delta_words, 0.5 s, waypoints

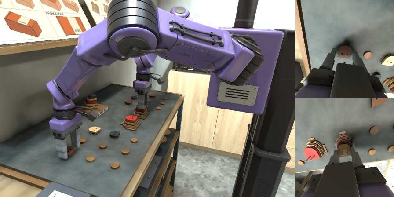R -7 373 894, 1 100 0, 33 0 94, 39. L -244 410 577, 0 100 0, 31 0 95, 55. Base. Camera 443, 2 36 93, 100 -4 0

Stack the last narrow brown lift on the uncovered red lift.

R up 8 away 1 open 11 L right 3 up 7 away 4 close 16 B500500500
